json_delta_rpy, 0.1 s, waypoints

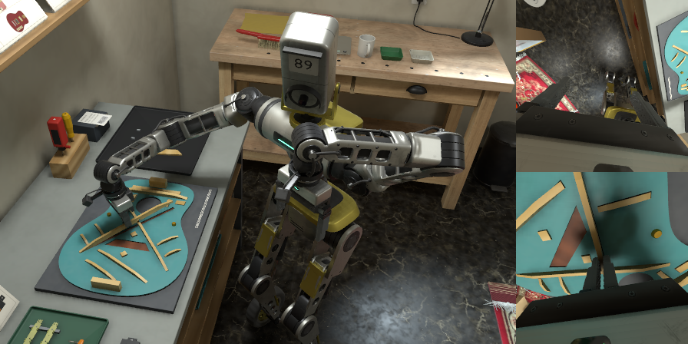R 485 -327 55, -10 8 -99, -7 -99 -7, 7. L 342 265 425, 0 0 -100, 0 -100 0, 110. Base. Camera 930 755 1181, -53 -56 -64, -74 67 3

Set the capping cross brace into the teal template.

{"right": {"position": {"x": 1.4, "y": 0.2, "z": 0.0}, "rotation": {"roll": -0.3, "pitch": -0.5, "yaw": 0.3}, "grip": 0.00}, "left": {"position": {"x": -0.2, "y": -0.5, "z": -0.2}}, "base": {"forward": 0.0, "left": 0.0, "turn_left": -0.1}}
